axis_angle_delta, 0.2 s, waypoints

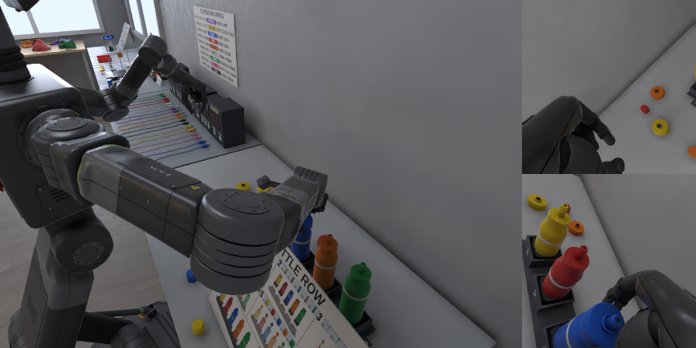R 433 -381 176, 1 1 -100, 88 48 1, 48, tips 15 14 124, 23 77 125, 6 76 125, -10 43 56, -22 42 51. L 451 117 351, 0 0 -100, -91 42 0, 8, tips 15 -30 125, 15 -63 126, 6 -43 75, -10 -40 66, -22 -39 59. Base. Camera -64 -742 732, 57 60 -56, 72 -69 -1

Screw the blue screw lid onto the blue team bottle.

right position: -0.1 -0.1 -0.1; rotation: -0.84 0.11 0.54 0.5; gripper: 3.3; thumb: 0.3 2.9 -0.6; index: -0.1 -1.5 -0.3; middle: 0.0 -1.4 -0.4; ring: 0.0 -0.1 0.0; little: 0.1 -0.1 0.0
left position: 0.0 0.0 0.0; rotation: -0.20 0.98 0.03 0.1; thumb: 0.0 0.0 0.0; index: 0.1 0.0 0.0; middle: 0.0 0.0 -0.1; ring: 0.0 0.0 0.0; little: 0.0 0.0 0.0
base: 0.0 0.0 0.0
